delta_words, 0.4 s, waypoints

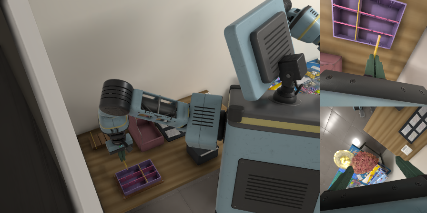R 465 618 1099, 0 100 0, -97 0 24, 110. L -227 979 825, 0 100 0, -90 0 -44, 1. Base. Camera 1075, -3 63 77, 100 5 0

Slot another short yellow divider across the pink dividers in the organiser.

R right 0 L right 49 down 19 near 62 tipaway 0 close 1 B500500500
